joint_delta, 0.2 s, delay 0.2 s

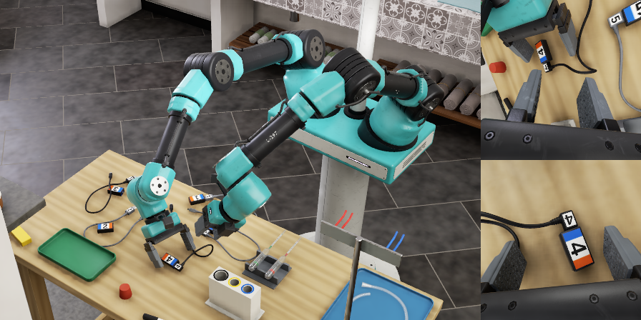R joints -6 71 55 27 47 88, 810 -46 22, 14 64 -75, 98 -20 0, 94. L joints -12 56 75 21 35 48, 757 30 119, 21 -56 -80, -75 43 -50, 45. Camera 1722 921 1362, -61 -50 -61, -63 77 0

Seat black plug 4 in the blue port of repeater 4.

R496483543512475487500
